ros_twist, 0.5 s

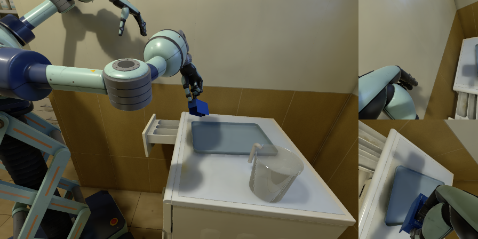R 582 -397 1061, -33 -54 -78, 89 9 -44, 3, tips 15 34 124, 16 59 125, 7 45 63, -10 42 56. L 537 -43 1278, 0 0 -100, -100 0 0, 96, tips 15 12 123, 21 -106 124, 4 -106 125, -13 -107 122. Camera 142 -819 1312, 58 65 -49, 76 -65 3

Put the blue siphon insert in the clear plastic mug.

right_twist: {linear: {x: -0.019, y: -0.169, z: 0.047}, angular: {x: -0.16, y: 0.42, z: 0.55}}
right_gripper: {position: 0.000}
right_thumb: {thumb_x: 0.000, thumb_y: 0.000, thumb_z: 0.000}
right_index: {index_x: 0.000, index_y: 0.000, index_z: 0.000}
right_middle: {middle_x: 0.000, middle_y: 0.000, middle_z: 0.000}
right_ring: {ring_x: 0.000, ring_y: 0.000, ring_z: 0.000}
left_twist: {linear: {x: 0.000, y: 0.000, z: 0.000}, angular: {x: 0.00, y: 0.00, z: 0.00}}
left_gripper: {position: 0.096}
left_thumb: {thumb_x: 0.000, thumb_y: 0.000, thumb_z: 0.000}
left_index: {index_x: 0.000, index_y: 0.000, index_z: 0.000}
left_middle: {middle_x: 0.000, middle_y: 0.000, middle_z: 0.000}
left_ring: {ring_x: 0.000, ring_y: 0.000, ring_z: 0.000}
